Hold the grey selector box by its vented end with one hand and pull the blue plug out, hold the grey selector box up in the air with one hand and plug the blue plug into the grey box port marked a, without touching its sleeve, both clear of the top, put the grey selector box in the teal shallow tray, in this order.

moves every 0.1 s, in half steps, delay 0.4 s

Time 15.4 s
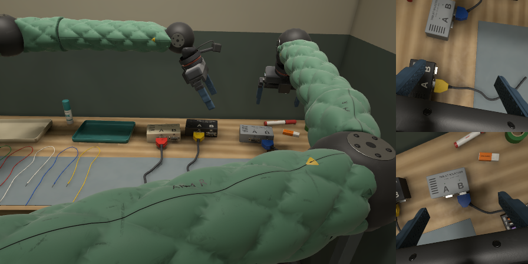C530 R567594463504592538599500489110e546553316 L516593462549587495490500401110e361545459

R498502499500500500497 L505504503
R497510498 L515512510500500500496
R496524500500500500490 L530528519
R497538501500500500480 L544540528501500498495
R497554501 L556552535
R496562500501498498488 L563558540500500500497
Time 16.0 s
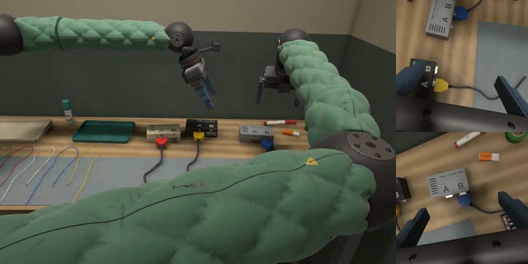C530 R567595463504592538599500489110e546553316 L516593462550587495489500401110e361545459

R496564500 L564558541
R496562500500500500492 L563556540
R494554498 L557552536
R494542498500500500497 L549546531502500497497
R497526498 L533530523
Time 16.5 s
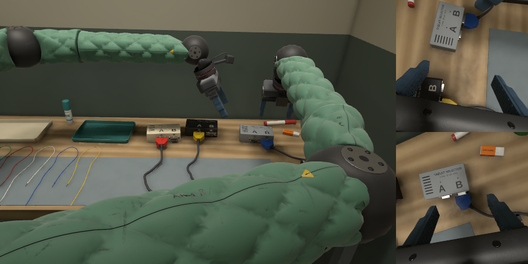C530 R567607463504592538599500490075e546559315 L529605470549587494489499401099e375553454

R496514500 L519518515
R496504500 L506504506
hold
hold
hold
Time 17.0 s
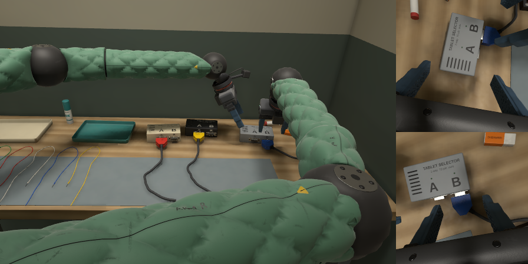C530 R567621463504592538599500490064e545565316 L544619479550587494489499401096e394562444

hold
R498496499
R496496500
R494496501
L497494498
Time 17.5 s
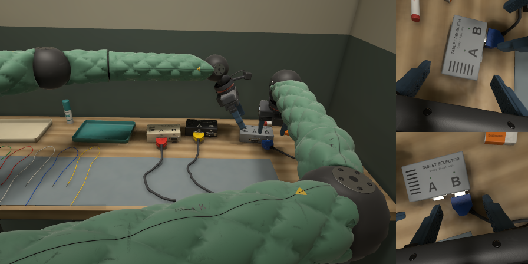C530 R567622463504592538599500490064e545566316 L545620480550586494489500401096e396562443

hold
hold
R497502501 L497504498
R494512501 L497516498500498500497
R493530503 L497534498
R495542504501500498497 L497546498
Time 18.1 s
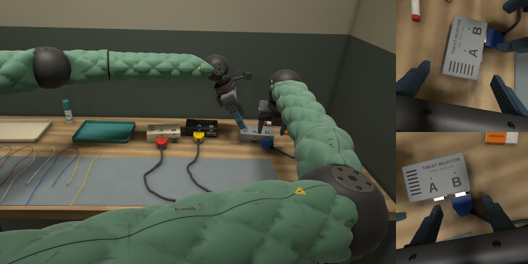C530 R566622464504592538599500490064e545566316 L545620480550586494489500401096e396562443

R495542504 L498548499502500501500
R495536504 L498540499502500501495
R496528502 L497528498
R496516502 L497518498
R496504500 L497506498
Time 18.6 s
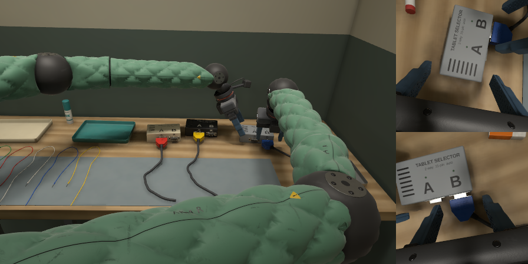C530 R566630464504592538599500490061e544569317 L545629480550587495490500401093e397566441

R497498498
hold
R498496499500500500460 L497496498500500500460
R497496501500500500460 L497496498500500500460
R497496501500500500460 L497496498500500500460
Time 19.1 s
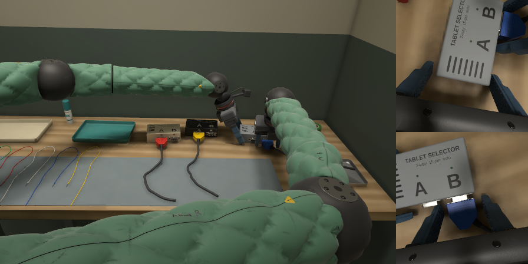C530 R566636465504592539599500490061e543572318 L546636480549587495490500401088e398570440

R497496498500500500461 L497494498500500500460
L497494498500500500460
L497494498500500500490
L497494498500498500490
L497494498500498500490
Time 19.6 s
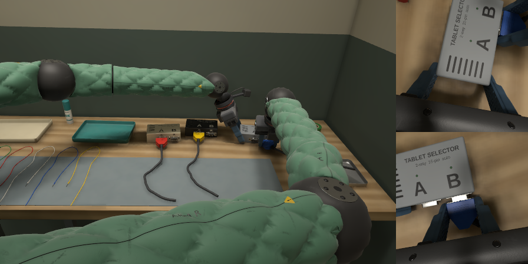C530 R566636465504592539599500490039e543572318 L546636480549587495490500401069e399570440

L496494500
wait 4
R497496493
R496496488498500499500
R496496483497494501500
R496496483497490501500 L496494502
R497496486497502501500
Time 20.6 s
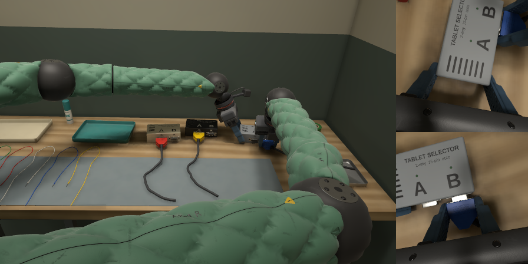C530 R566636465504592539599500490039e543572318 L546636480549587495490500401070e399570440

R495496490498516499500 L496494507501494498500
R495496492498522499500
R495496492498522499500
R498496492497506501500
R499496490497488501500
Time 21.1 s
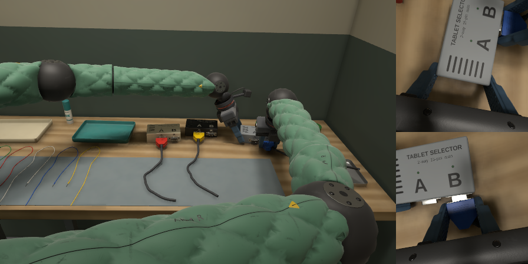C530 R566636463503592539600500492039e544572316 L546636479549587493487500401070e399570439

R500496488497480501500
R499496490498482499500
R499496490500496500500
R497496493500510500500
hold
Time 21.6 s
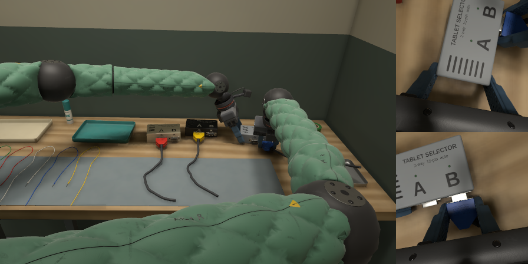C530 R565636463506592538599500484039e544572315 L546636479549587493487500401070e399570439

R494494498
hold
hold
R493486496 L495484497
R484472492 L493470496
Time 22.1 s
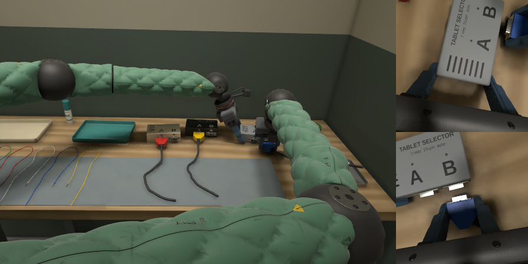C530 R565636461505593537599500487039e545572314 L546636480549587495490500401070e399570440

R473450490 L489446491
R463428488 L486426489
R456412487 L484408488
R454406487500500500500 L484402485
R455402493 L484400485
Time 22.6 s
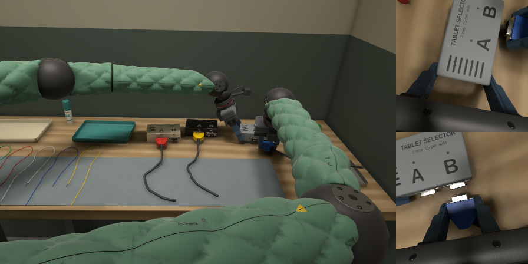C530 R564634460505593538599500487039e545571313 L545634480549587495490500401070e398569440

R457402494500498500500 L482400487
R465412495 L482410487
R474422496500498500500 L486422489
R482442498e494478517 L490442489
R490464501501498498500 L493464493
